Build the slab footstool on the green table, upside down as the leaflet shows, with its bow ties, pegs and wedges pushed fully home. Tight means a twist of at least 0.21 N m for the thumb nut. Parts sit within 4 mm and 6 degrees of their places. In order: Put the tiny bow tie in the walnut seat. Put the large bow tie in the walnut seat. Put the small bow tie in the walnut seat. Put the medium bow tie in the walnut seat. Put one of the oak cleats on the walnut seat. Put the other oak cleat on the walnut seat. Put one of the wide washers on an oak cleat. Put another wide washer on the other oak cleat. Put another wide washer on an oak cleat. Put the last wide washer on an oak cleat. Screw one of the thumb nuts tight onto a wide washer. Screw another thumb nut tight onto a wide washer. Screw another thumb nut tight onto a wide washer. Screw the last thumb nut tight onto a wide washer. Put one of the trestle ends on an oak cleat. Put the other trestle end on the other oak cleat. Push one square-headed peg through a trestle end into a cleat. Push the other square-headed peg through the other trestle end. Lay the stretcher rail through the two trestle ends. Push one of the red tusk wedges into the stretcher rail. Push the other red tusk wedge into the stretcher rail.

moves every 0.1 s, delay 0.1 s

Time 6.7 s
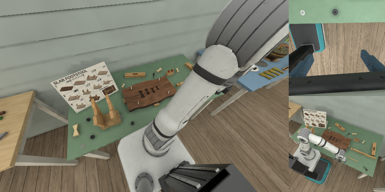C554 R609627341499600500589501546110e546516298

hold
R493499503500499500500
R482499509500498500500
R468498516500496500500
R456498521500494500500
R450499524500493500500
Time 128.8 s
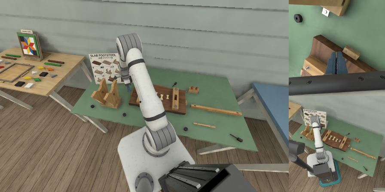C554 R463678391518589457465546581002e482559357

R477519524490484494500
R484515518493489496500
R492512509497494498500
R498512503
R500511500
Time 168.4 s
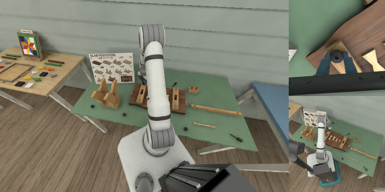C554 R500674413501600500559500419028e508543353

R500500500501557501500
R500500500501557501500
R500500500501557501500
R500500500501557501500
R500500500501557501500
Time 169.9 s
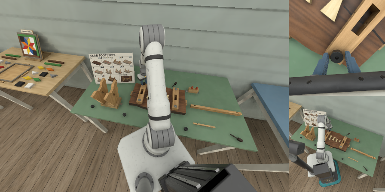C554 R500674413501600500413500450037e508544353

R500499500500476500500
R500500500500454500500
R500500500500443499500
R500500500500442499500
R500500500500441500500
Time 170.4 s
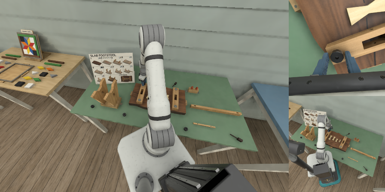C554 R500674413501600500474501404037e508544353

R500500500500441500500
R500499500500441499500
R500499500500441499500
R500500500500441500500
R500500500500442500500
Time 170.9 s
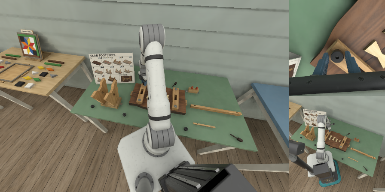C554 R500674413500600501574501432037e508543353

R500500500500442499500
R500500500500441499500
R500500500500441499500
R500499500500441499500
R500499499500441499500
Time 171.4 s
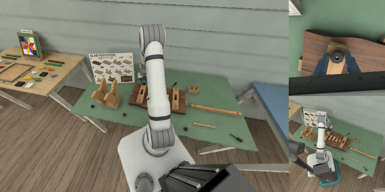C554 R500674413500600501594500534037e509543353

R500500499500441499500
R500500500500441499500
R500500500499445499463
R500500500499466500500
R500500500500487500500
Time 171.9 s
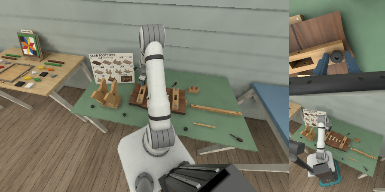C554 R500674413500600500528500596036e509544353

hold
hold
hold
R500499500500505500500
R500500500500524500500
R500500500500545501500
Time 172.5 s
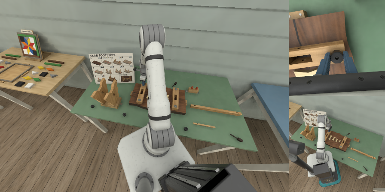C554 R500674413500600500532500595029e509544353

R500500500500556501500
R500500500500558501500
R500500500500558501500
R500500500500558501500
R500500499500558501500
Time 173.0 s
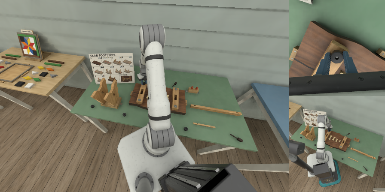C554 R500674413500600501598500522029e508544353

R500500499501558501500
R500500499501558501500
R499500499501558502500
R499500500500558502500
R499500500500558502500
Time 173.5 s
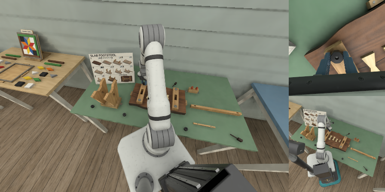C554 R500674413501600501566500425029e508544353

R499500500501558501500
R499500500501558501500
R499500500501558501500
R499500500501555501500
R499500500501535501500
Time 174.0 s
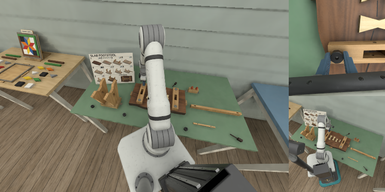C554 R500674412501600500466500406029e508544353

R500500500501514500500
hold
hold
R500500500500507500500
R500500500500513500500
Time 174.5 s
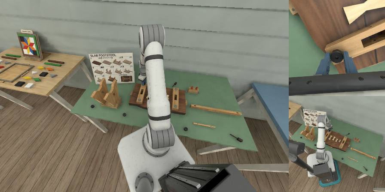C554 R500674413501600500447501416029e508544353

R500500500500510500500
hold
hold
R500499500501511500500
R500499500501520500500
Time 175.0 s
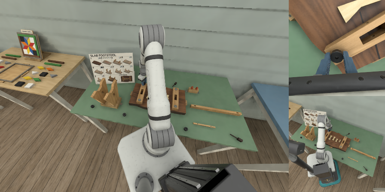C554 R500674413501600500436500423028e508544353

R500500500500515500500
hold
R500500500500502500500
hold
R500500500500501500518
hold
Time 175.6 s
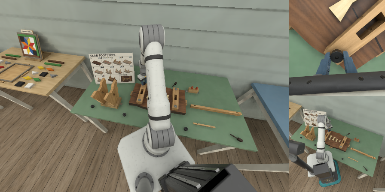C554 R500674413501600500424500434028e508544353

hold
hold
hold
hold
R500497499
